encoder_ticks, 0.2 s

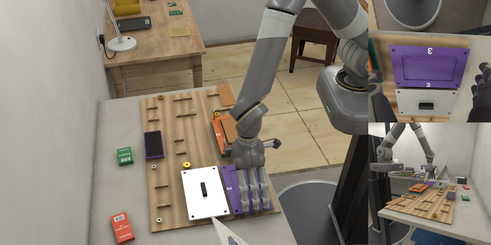R joints -14 33 21 121 -30 35 -56, 441 250 56, -1 1 -100, -15 99 1, 152, tips 0 -118 157, 30 116 161, 0 116 161, -30 116 161. Torso joints 813. Base. Camera 560 1025 966, 6 -76 -65, -100 -2 -7
1884,2422,2288,3420,1704,2442,1410,152,0,-118,157,30,116,161,0,116,161,-30,116,161,813,0,0,2048

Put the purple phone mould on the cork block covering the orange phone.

1874,2440,2276,3420,1698,2421,1426,152,0,-115,159,30,115,162,0,115,163,-30,114,163,813,0,0,2048
